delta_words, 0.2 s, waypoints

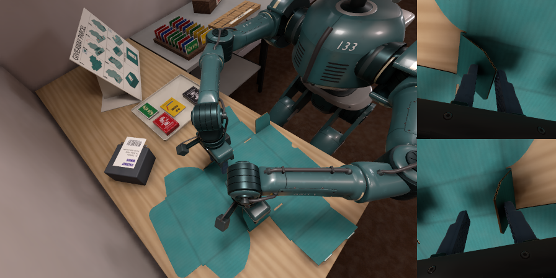R -33 549 271, 5 100 -7, -57 9 82, 50. L 46 570 144, 11 99 3, -56 4 83, 25. Base. Camera 617, -10 83 55, 99 12 0

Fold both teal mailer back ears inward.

R left 18 up 46 away 28 tipaway 0 L right 16 up 6 near 28 tipnear 3 ccw 1 tipright 6 close 13 B499500500
